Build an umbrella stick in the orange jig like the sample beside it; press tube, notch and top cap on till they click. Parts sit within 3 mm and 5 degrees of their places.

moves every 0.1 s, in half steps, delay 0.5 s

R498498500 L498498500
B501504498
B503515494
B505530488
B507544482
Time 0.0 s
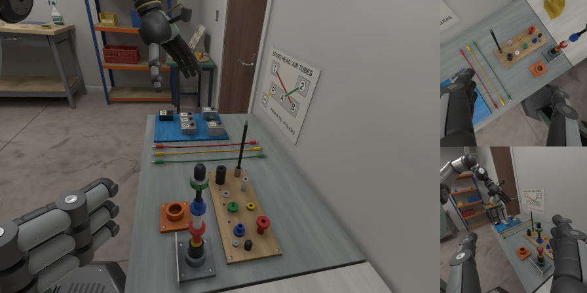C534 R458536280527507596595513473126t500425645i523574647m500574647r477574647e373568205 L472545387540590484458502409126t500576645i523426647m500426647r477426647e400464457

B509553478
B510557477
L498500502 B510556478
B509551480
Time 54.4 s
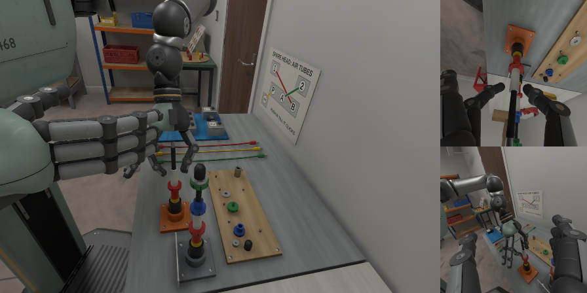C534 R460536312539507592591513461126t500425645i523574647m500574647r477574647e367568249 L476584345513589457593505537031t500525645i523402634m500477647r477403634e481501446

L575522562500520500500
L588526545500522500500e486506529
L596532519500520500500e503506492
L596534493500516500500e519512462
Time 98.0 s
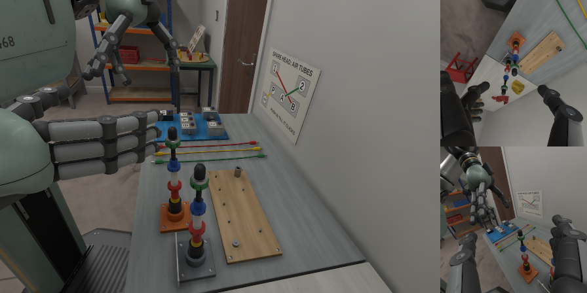C534 R460536312539507592591513461126t500425645i523574647m500574647r477574647e367568249 L466533354526593474568502573088t500555646i523397629m500448647r477398629e463453444

Lt500507500
hold
Lt500502500
hold
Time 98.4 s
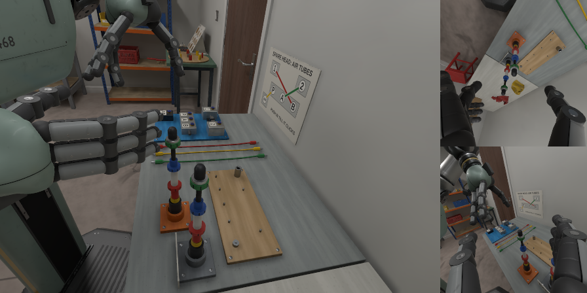C534 R460536312539507592591513461126t500425645i523574647m500574647r477574647e367568249 L466533354526593474568502573115t500567645i523398629m500434647r477398629e463453444

hold
hold
hold
hold
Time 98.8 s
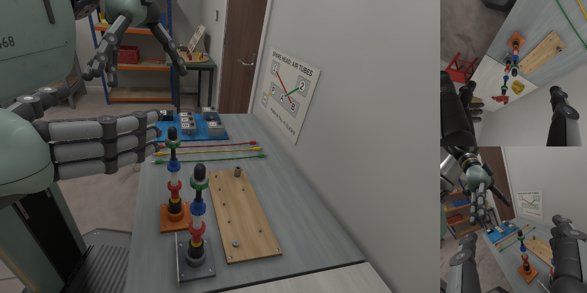C534 R460536312539507592591513461126t500425645i523574647m500574647r477574647e367568249 L466533354526593474568502573126t500576645i523398629m500426647r477398629e463453444

hold
hold
hold
hold
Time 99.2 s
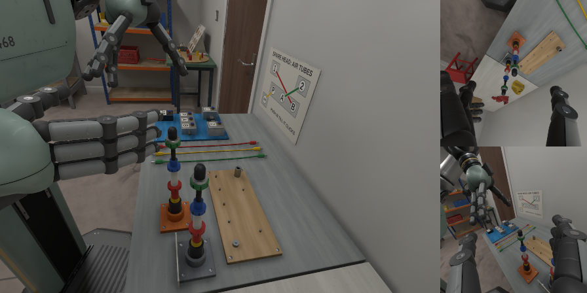C534 R460536312539507592591513461126t500425645i523574647m500574647r477574647e367568249 L466533354526593474568502573126t500576645i523398629m500426647r477398629e463453444

hold
hold
hold
hold
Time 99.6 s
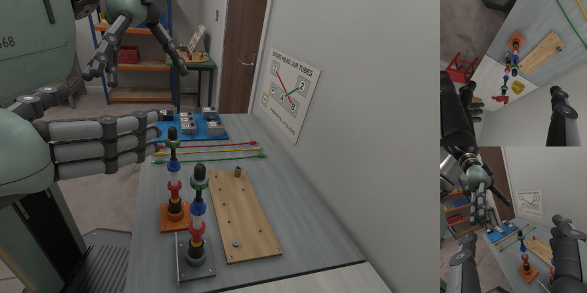C534 R460536312539507592591513461126t500425645i523574647m500574647r477574647e367568249 L466533354526593474568502573126t500576645i523398629m500426647r477398629e463453444

done
